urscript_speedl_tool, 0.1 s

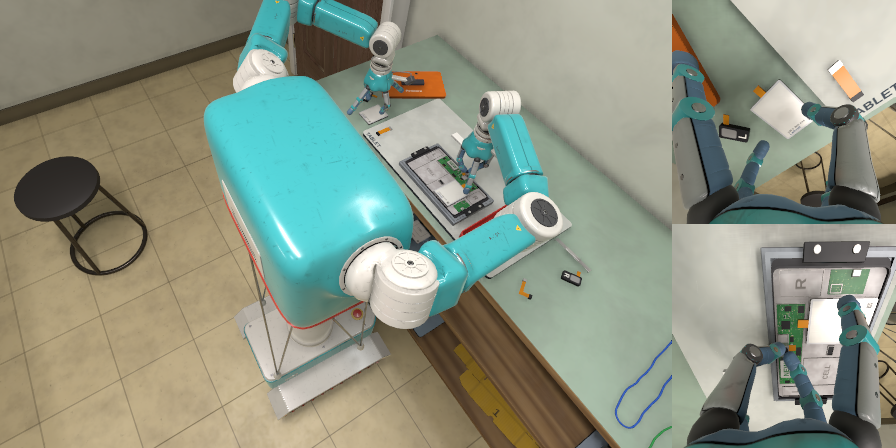R 379 825 683, -2 100 -2, -97 -1 24, 2, tips 0 -7 123, 75 0 122, 0 8 124, -75 0 122. L 144 842 946, -1 100 1, 53 1 -85, 55, tips 0 34 123, 96 0 109, 0 -34 123, -94 0 110. Base. Camera 889, 2 85 52, 100 -3 0

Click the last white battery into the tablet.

speedl(in_tool([0.002, 0.003, 0.038, 0.00, 0.00, 0.00]), a=5) # right
rq_move(254) # right
set_thumb([0.000, 0.000, 0.000]) # right
set_index([0.000, 0.000, 0.000]) # right
set_middle([0.000, 0.000, 0.000]) # right
set_ring([0.000, 0.000, 0.000]) # right
speedl(in_tool([0.001, -0.004, 0.052, 0.00, 0.00, 0.00]), a=5) # left
rq_move(145) # left
set_thumb([0.000, 0.000, 0.000]) # left
set_index([0.000, 0.000, 0.000]) # left
set_middle([0.000, 0.000, 0.000]) # left
set_ring([0.000, 0.000, 0.000]) # left
set_base([0.000, 0.000, 0.00])
